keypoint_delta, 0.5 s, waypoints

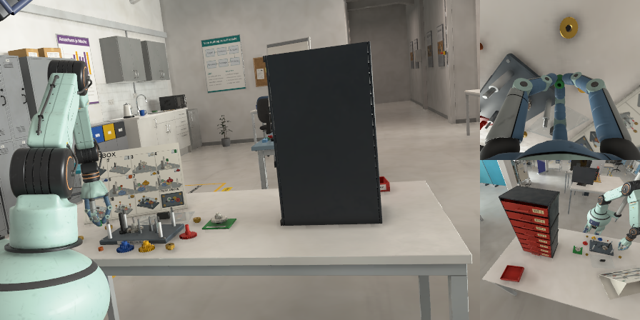R -560 414 1546, 1 100 -1, -6 1 100, 10, tips 0 -13 147, 11 6 146, -11 7 146. Base. Camera 472, -2 16 99, 99 12 0

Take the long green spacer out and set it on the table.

R498539500498501511499501491t500508496i493494496m507494495 B500500500
